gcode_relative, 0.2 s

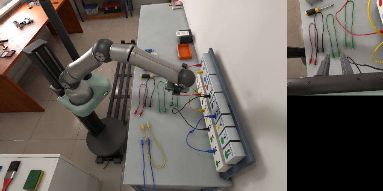R 592 234 1035, -38 31 -87, 88 41 -24, 25. Base. Camera 809 -284 1710, -39 48 -79, 84 53 -10

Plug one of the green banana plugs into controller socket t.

G91 G1 X-10.7 Y2.0 Z-5.5 A-1.7 B-1.9 C12.4 S24.8
